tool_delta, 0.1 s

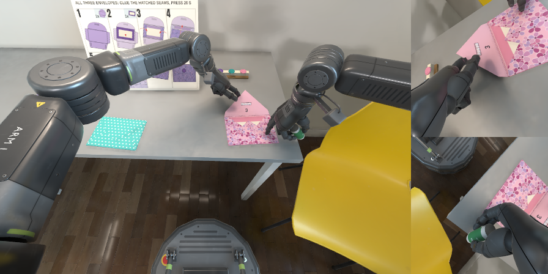R 289 432 289, 68 73 5, -73 68 -4, 16, tips 14 36 125, 24 68 125, 5 68 124, -18 138 104, -36 119 90. L 34 471 455, -19 98 -5, -94 -20 -27, 0, tips 56 -104 74, 25 -142 98, 5 -40 64, -10 -37 59, -29 -36 55. Base. Head 0 49. Camera 492, 0 85 53, 100 0 0

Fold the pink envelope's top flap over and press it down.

R500501502502501499485t503520493i498490496m500491497r500501499l500500500 L519506477500500501501t501501500i502499500m500500500r500501500l500500500 B500500500
